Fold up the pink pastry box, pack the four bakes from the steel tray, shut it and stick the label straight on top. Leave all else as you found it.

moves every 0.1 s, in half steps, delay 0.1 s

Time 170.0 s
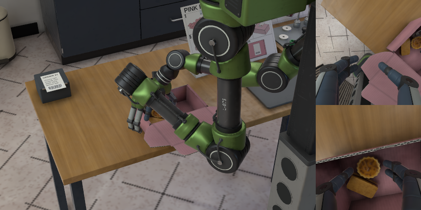C539 R500795615497599510595500531069t500457645i512541646m488546646e595730576 L485765559494600503550500587045t500532645i512470646m488470646e549744502

R504402501500502500500m500498500
R512420505500504500500
R529448515500510500500
R567474539500524500500
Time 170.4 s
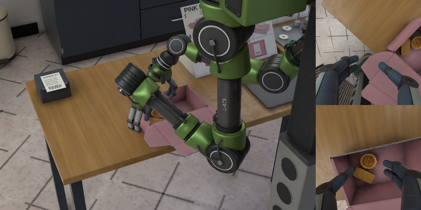C539 R500780615496599510595500530068t500457645i512541646m488543646e596731576 L485765559494600503550500587045t500532645i512470646m488470646e549744502

R608488565500540500500
R643494587500552500500
R658496597500558500500
R665498599499562498500
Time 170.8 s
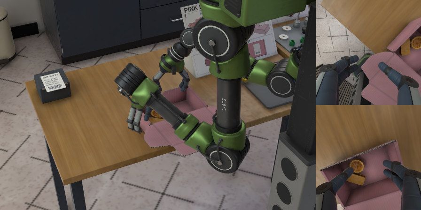C539 R515776625498599511599501511068t500457645i512541646m488542646e606736576 L485765559494600503550500587045t500532645i512470646m488470646e549744502

R665500601499562498500
R667500601499562498500
R668500602499562498500
R668500602501562498500
